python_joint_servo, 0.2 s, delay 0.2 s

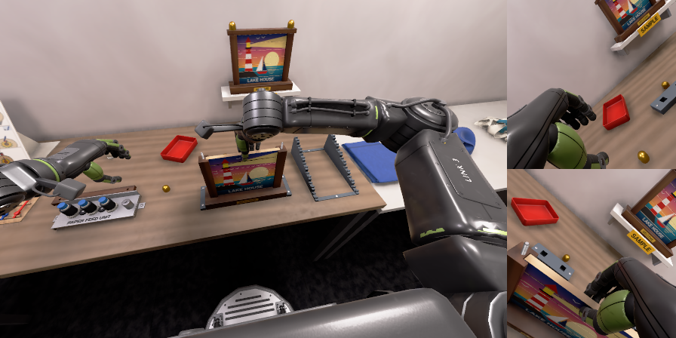R joints 94 29 -83 117 58 -90 81, 468 -40 212, 5 1 -100, 99 9 5, 8, tips 16 35 124, 21 58 126, 4 58 126, -12 57 122, -28 53 109. L joints 86 89 -83 134 50 -42 49, 458 292 223, 41 -10 -91, -88 21 -42, 49, tips 14 -15 124, 20 -78 126, 4 -79 125, -12 -79 122, -28 -81 109. Torso joints 435. Base. Camera 101 -10 553, 66 -10 -74, -15 -99 0
right.servo_j([1.645, 0.512, -1.451, 2.046, 1.005, -1.575, 1.414])
right.gripper.move(0.008)
right.move_thumb(0.016, 0.035, 0.124)
right.move_index(0.021, 0.058, 0.126)
right.move_middle(0.004, 0.058, 0.126)
right.move_ring(-0.012, 0.057, 0.122)
right.move_little(-0.028, 0.053, 0.109)
left.servo_j([1.507, 1.560, -1.454, 2.331, 0.867, -0.735, 0.864])
left.gripper.move(0.049)
left.move_thumb(0.014, -0.015, 0.124)
left.move_index(0.020, -0.078, 0.126)
left.move_middle(0.004, -0.079, 0.125)
left.move_ring(-0.012, -0.079, 0.122)
left.move_little(-0.028, -0.081, 0.109)
torso.move(0.435)
base.move(0.000, 0.000, 0.000)

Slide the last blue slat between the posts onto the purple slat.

right.servo_j([1.705, 0.523, -1.414, 2.033, 1.074, -1.598, 1.380])
right.gripper.move(0.020)
right.move_thumb(0.016, 0.028, 0.125)
right.move_index(0.021, 0.065, 0.126)
right.move_middle(0.004, 0.064, 0.126)
right.move_ring(-0.012, 0.064, 0.122)
right.move_little(-0.028, 0.062, 0.109)
left.servo_j([1.510, 1.560, -1.452, 2.332, 0.873, -0.738, 0.861])
left.move_thumb(0.015, -0.015, 0.124)
torso.move(0.434)
